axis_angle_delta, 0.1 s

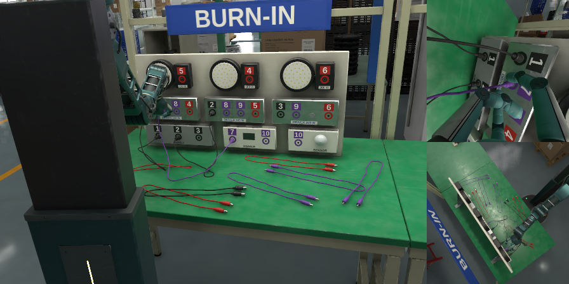R 667 8 182, 74 8 -67, 64 -39 66, 37, tips 0 30 106, 23 13 153, -22 12 153. Base. Camera -819 -360 676, 92 9 -39, 7 -100 -7

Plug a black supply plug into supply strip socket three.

position: -1.0 -0.1 0.9; rotation: -0.36 -0.93 0.00 1.1; gripper: 3.8; thumb: 0.0 0.0 0.0; index: 0.0 0.0 0.0; middle: 0.0 0.0 0.0
base: 0.0 0.0 0.0
